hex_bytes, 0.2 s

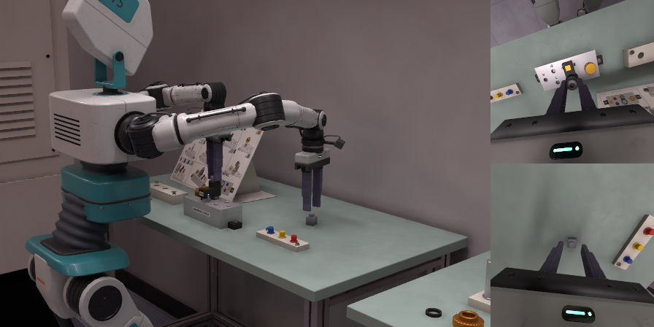R 200 579 2008, 0 100 0, -59 0 -81, 45. L -94 508 2082, 0 100 0, -52 0 86, 26. Base. Camera 1462, 0 22 98, 100 0 0

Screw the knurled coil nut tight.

800800800800800800A517F67FC8017FF7FEDA3FFF800800800
